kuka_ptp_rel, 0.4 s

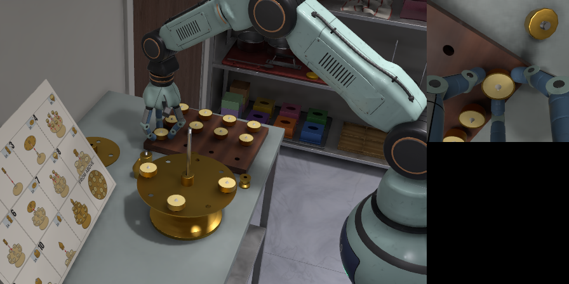R joints 32 48 72 5 54 -18, 505 -331 43, -1 0 -100, 96 -28 -1, 37, tips 0 -25 147, 22 13 147, -24 14 147. Torso joints 279. Base. Camera 394 942 901, -2 -82 -57, -100 -2 6

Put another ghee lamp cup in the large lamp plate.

PTP_REL {A1 0.00, A2 -0.54, A3 0.26, A4 -0.01, A5 0.27, A6 0.03}
GRIP(19.7)
SET_thumb({thumb_x 0.0, thumb_y 3.6, thumb_z -2.0})
SET_index({index_x -6.6, index_y -3.0, index_z -2.8})
SET_middle({middle_x 5.4, middle_y -2.3, middle_z -2.5})
